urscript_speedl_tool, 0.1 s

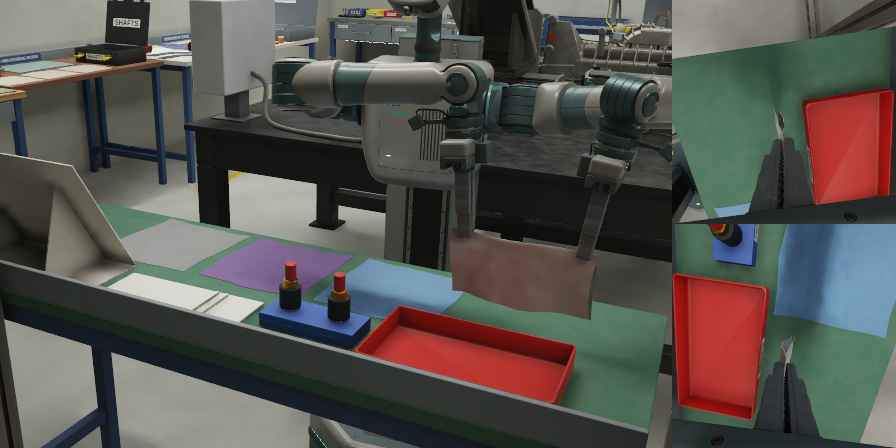R 239 456 1245, 7 99 -14, 45 9 89, 3. L 423 457 1151, -15 99 -2, -45 -9 -89, 2. Base. Camera 645, 1 34 94, 100 -1 0

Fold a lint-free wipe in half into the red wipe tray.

speedl(in_tool([0.022, -0.123, 0.009, 0.13, -0.01, -0.03]), a=5) # right
rq_move(248) # right
speedl(in_tool([-0.020, 0.115, 0.013, -0.17, -0.02, 0.03]), a=5) # left
rq_move(249) # left
set_base([0.000, 0.000, 0.00])
